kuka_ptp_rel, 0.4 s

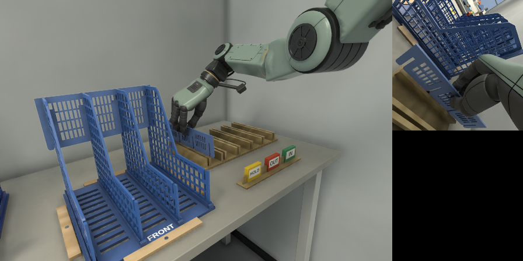R joints 13 37 56 44 -88 -115, 734 -2 102, 35 8 -93, -9 100 5, 0, tips 20 44 148, 30 63 150, 7 64 149, -13 49 73. Torso joints 675. Camera 134 346 325, 80 -52 -31, -56 -83 -5

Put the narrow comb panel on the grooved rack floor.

PTP_REL {A1 -0.01, A2 -0.13, A3 1.58, A4 -0.02, A5 -1.02, A6 1.00}
SET_middle({middle_x 0.0, middle_y -1.0, middle_z -0.8})
SET_ring({ring_x 0.0, ring_y 1.9, ring_z -4.1})
